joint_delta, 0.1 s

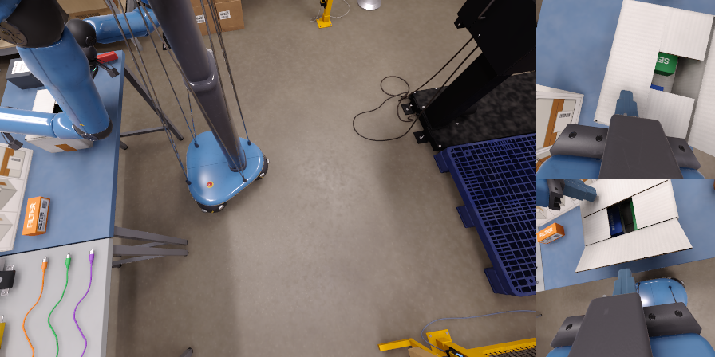R joints -51 -24 140 -18 -86 53, 319 -29 1028, 55 18 -82, -3 -97 -24, 0. L joints -9 16 92 27 -94 -76, 553 40 982, 13 -48 -87, -99 -3 -13, 0. Torso joints 786. Base. Camera -276 674 1692, -2 -33 -94, -98 17 -4

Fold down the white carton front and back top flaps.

R541510463523537472500 L500501489500505499501 B500500500
